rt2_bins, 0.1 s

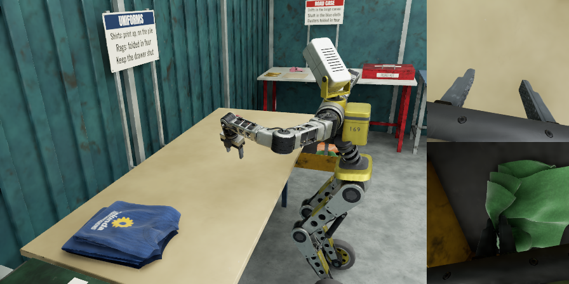R 97 -374 709, 0 31 -95, 1 -95 -31, 6. L 453 297 950, 5 -41 -91, -93 30 -19, 70. Base. Camera -102 1711 1620, 40 -84 -37, -91 -41 -5

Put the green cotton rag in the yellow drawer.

0 128 132 124 128 128 128 239 128 128 128 128 128 128 93 128 128 128
